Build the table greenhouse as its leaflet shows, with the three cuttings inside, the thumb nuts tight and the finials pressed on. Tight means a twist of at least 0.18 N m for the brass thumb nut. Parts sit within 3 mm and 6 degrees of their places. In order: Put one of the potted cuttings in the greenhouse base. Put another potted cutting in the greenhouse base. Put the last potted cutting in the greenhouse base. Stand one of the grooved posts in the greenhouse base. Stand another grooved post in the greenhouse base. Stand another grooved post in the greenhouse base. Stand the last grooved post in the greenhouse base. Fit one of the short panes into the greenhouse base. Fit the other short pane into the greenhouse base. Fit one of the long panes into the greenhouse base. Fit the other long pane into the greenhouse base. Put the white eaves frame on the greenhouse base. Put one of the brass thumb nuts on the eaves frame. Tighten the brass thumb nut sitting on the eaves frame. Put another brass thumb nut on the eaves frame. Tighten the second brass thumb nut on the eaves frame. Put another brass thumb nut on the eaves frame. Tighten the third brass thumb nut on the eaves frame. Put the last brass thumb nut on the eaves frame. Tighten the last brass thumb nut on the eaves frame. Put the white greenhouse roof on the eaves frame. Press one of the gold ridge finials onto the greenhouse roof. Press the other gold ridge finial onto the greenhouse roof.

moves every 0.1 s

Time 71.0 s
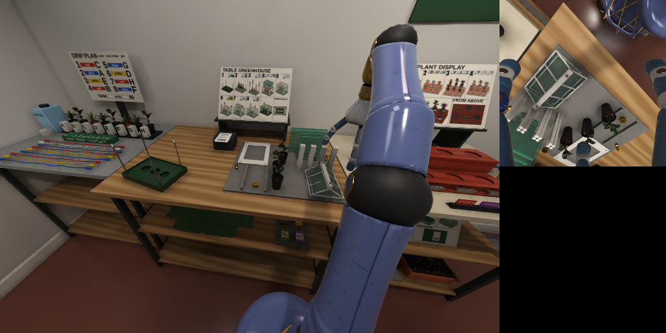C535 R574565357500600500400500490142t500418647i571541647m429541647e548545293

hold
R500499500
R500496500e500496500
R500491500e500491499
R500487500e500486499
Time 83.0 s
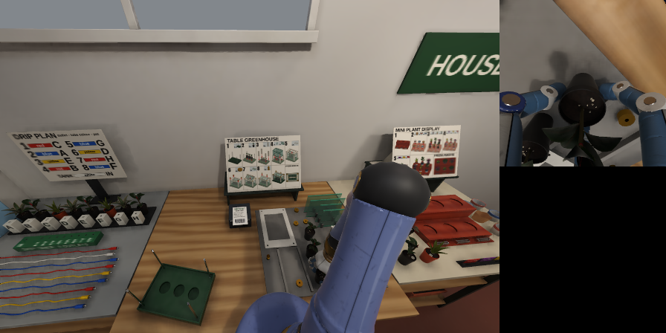C535 R572689323500600500406500467040t500470646i525514646m478513647e557550300

R500472500
R500459499
R500450500
R499446500
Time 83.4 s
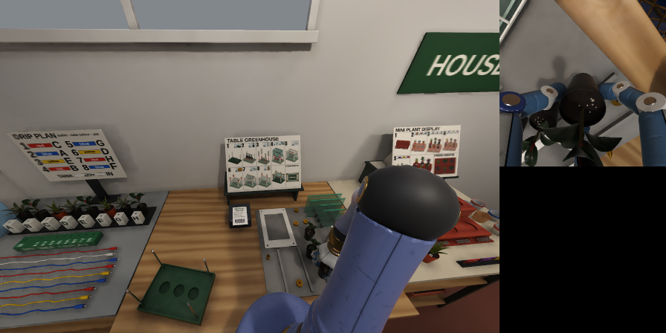C535 R572676323501600500406501467040t500471646i525515646m478513647e548542285

R497447500
R490449502499502501500i484489493
R480452504499504501500
R467461506499505500500
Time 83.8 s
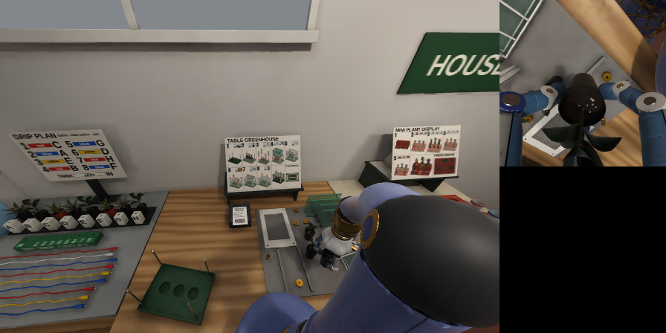C535 R568651324500600501405501470040t500470646i525514646m478513647e538538267

R457472508499507500500
R451483510500508501500
R448492510500508502500
R446497510500508501500
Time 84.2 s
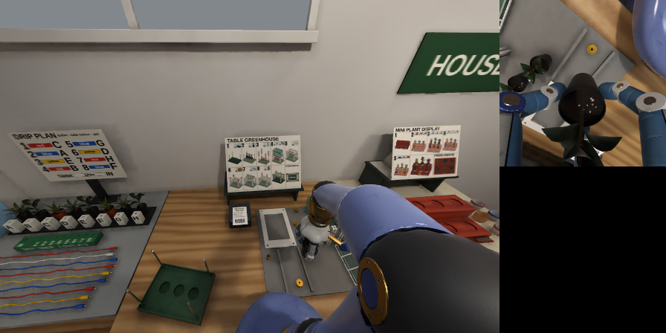C535 R548642327501600500402501480040t500470646i525514646m478513646e533538259

R445499510500509501500
R445499510500509502500
R445499510500509502500
R445499509500509501500
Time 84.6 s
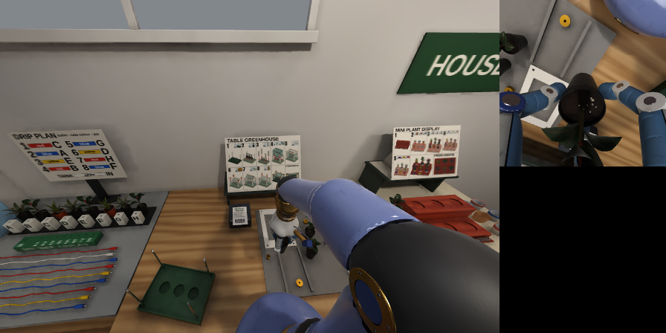C535 R525642331501600500400501494040t500470646i525514646m478513646e532538262

R445499508500510501500
R445499506500512502500
R444499505500513502500
R444499503500515502500
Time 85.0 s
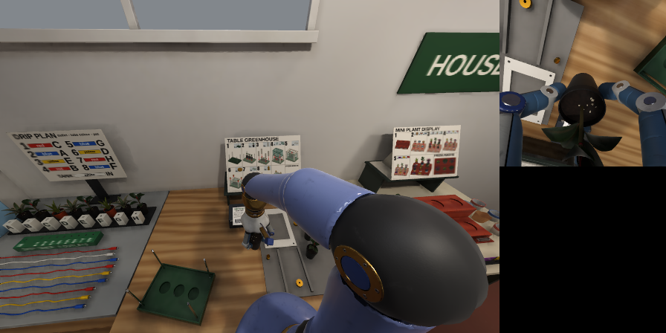C535 R501641334501600500401501511040t500470646i525514646m478513646e531538270

R444499502500517502500
R444499500501519501500t500514495m515490493
R444499498501520501500
R444499495500523502500
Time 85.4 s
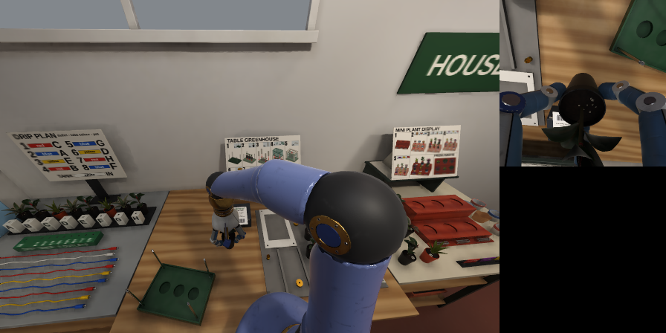C535 R478641334501600500407501537040t500470646i525514646m478512647e527540281

R445498492500525502500
R446499490500527501500
R446499487500530501500
R447499484500532502500
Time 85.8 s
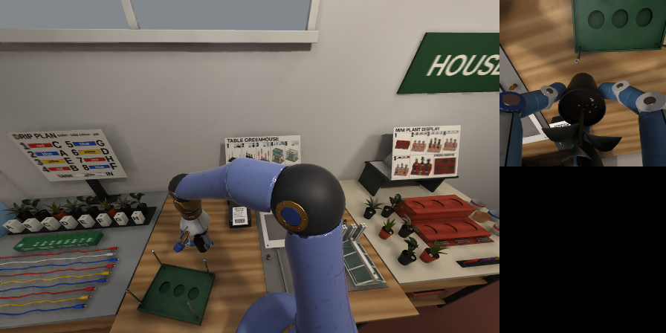C535 R455640329501600500430501571040t500470646i525514646m478512647e518545290

R448498482501534502500
R448499481501535501500
R449501481500535501500
R450508481500534502500
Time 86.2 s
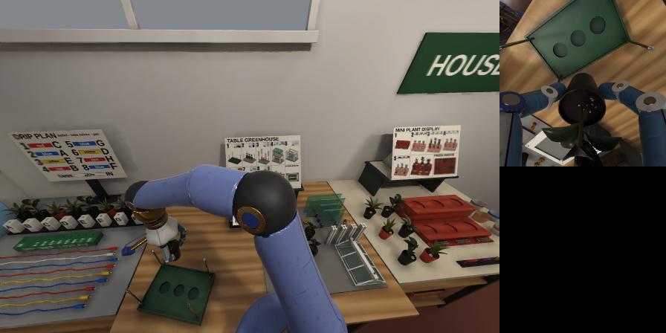C535 R433640322501600500474500597040t500470646i525514646m478512647e504550293

R454517482500533502500
R462530485500527501500
R471541489500520501500
R483549494500511501500i485489494e478521508
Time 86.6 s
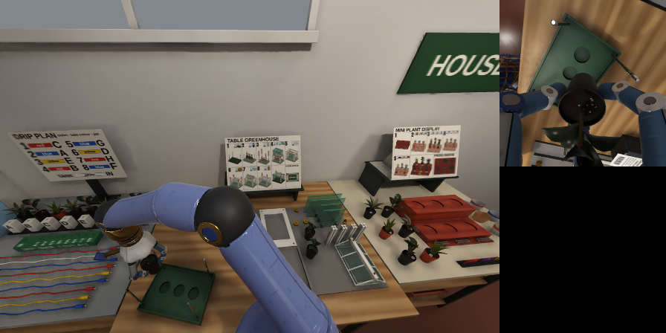C535 R416652315501600500514500599040t500470646i525514646m478512647e489560294

R493552497500505501500e483519510
R498551500e486518509
R500547500e487517508
R501537500e490514506
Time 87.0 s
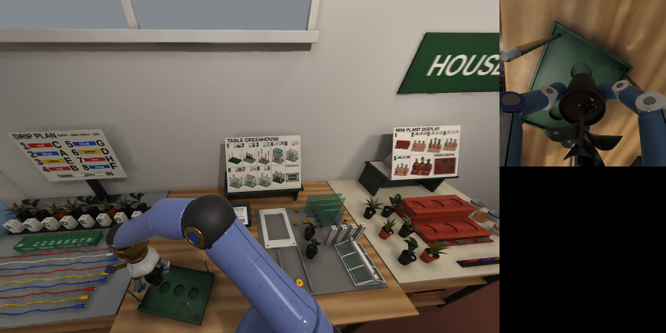C535 R414673314501600500519500598040t500470646i525514647m478513646e481568298

R501525500e494510504
R501513500
hold
hold
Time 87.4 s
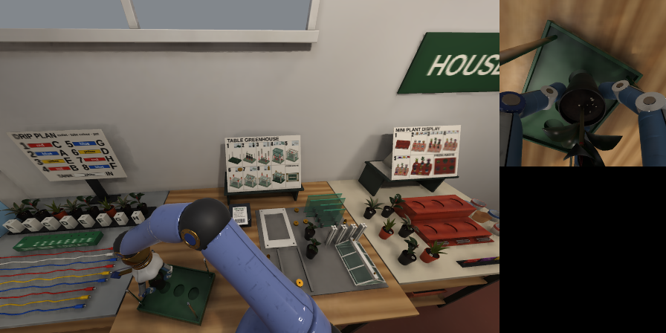C535 R414680314501600500519500598040t500470646i525514647m478513646e479571299

hold
hold
R503507500
R505513499i484489493m514489493
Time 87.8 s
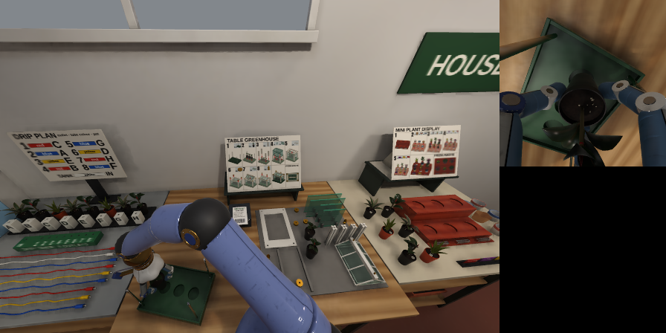C535 R415682314500600500519500598040t500470646i525514647m478513646e479571300

R505515499
R503513499
R501512499
R500511499
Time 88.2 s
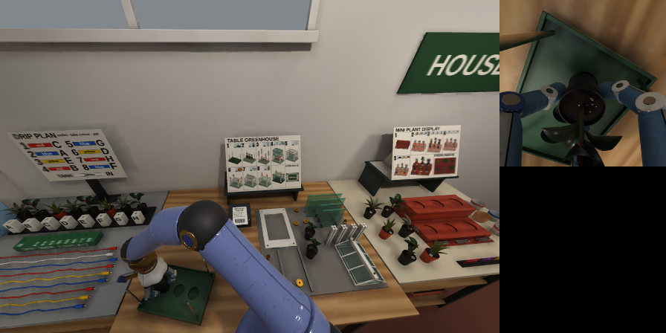C535 R416688314501600500519500598040t500470647i525514647m478512647e478573300

R500506500
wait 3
Rt500511496i488491495m511492495
Rt500504499i496497499m504497499
Rt500499500i501500500m499500500
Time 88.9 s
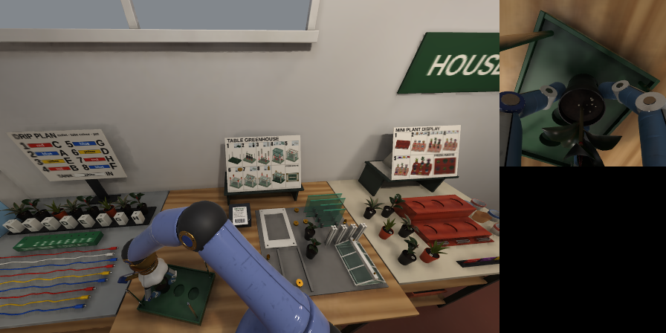C535 R416689314500600500519500598041t500469647i526514647m477512647e477574300

Rt500499500i501501500m499501500
Rt500499500i501501500m499501500
Rt500498500i502501500m498501500
Rt500495500i505503500m494503500
Rt500489500i509505500m488507500
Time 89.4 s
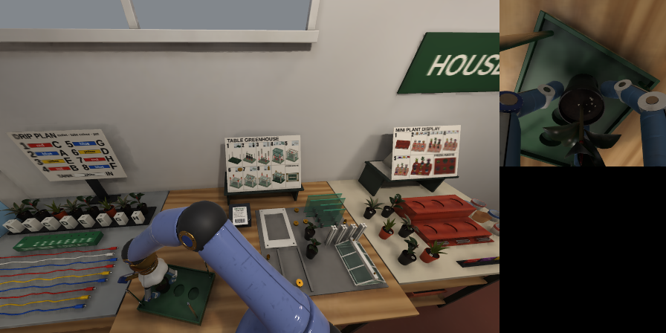C535 R416689314500600500519500598048t500466647i528516647m474514647e477574300

Rt500491500
Rt500495500
Ri502502499
hold
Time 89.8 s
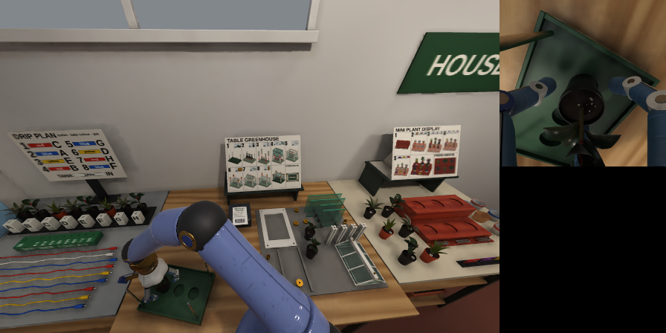C535 R416689314500600500519500598067t500458647i536520647m464520647e477574300

R500498500
R500487500
R500472500
R501458500
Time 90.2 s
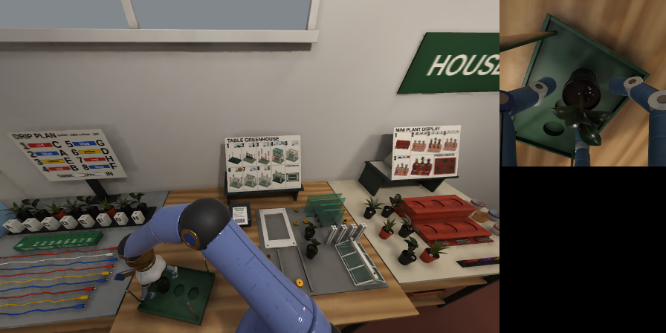C535 R416681314500600500519500598068t500458647i536521646m464521647e479571299

R501449500
R501445500500500500500
R504446501
R517453503
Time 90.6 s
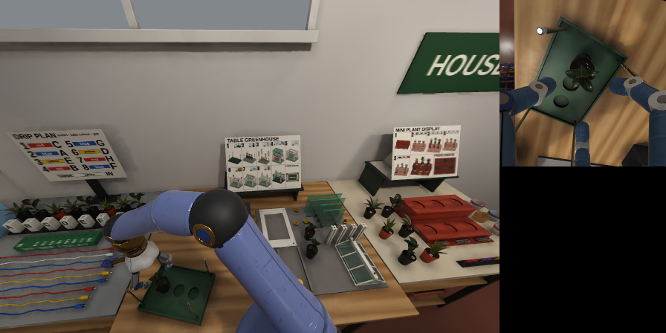C535 R417658314499600500518500598068t500458647i536521646m464521647e487561295

R531462507
R544477510
R552491512
R554499512
